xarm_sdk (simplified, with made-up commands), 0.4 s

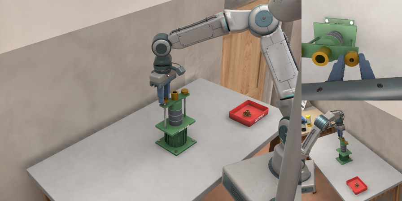R 444 328 1033, 0 0 -100, -53 85 0, 27. Camera -646 734 1719, 82 -26 -51, -34 -94 -6
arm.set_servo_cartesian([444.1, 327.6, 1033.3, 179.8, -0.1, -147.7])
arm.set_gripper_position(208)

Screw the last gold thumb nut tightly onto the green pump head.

arm.set_servo_cartesian([444.0, 327.6, 1025.4, 179.8, -0.1, -147.7])
arm.set_gripper_position(0)
